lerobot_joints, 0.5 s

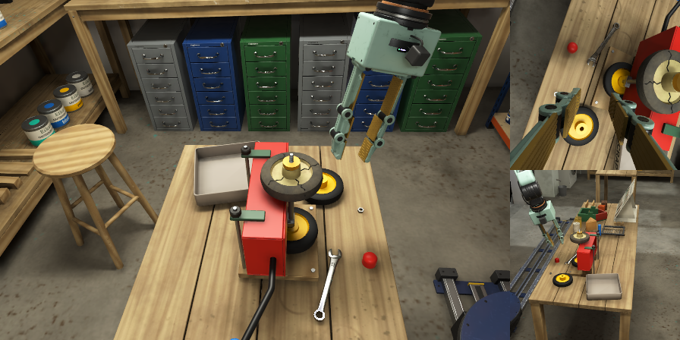R joints 22 29 128 51 24 8, 646 -137 984, 23 25 -94, 94 18 28, 49. Torso joints 144. Base. Camera 764 428 1453, 11 -72 -69, -99 -9 -7
{"j1.pos": 22.4, "j2.pos": 29.2, "j3.pos": 127.7, "j4.pos": 50.6, "j5.pos": 24.4, "j6.pos": 8.4, "grip.pos": 28, "t1.pos": 143.9, "forward.pos": 0.0, "left.pos": 0.0, "turn_left.pos": 0.0}

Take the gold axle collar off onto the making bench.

{"j1.pos": 25.1, "j2.pos": 27.0, "j3.pos": 128.2, "j4.pos": 64.2, "j5.pos": 30.1, "j6.pos": 14.0, "grip.pos": 28, "t1.pos": 143.8, "forward.pos": 0.0, "left.pos": 0.2, "turn_left.pos": 0.0}
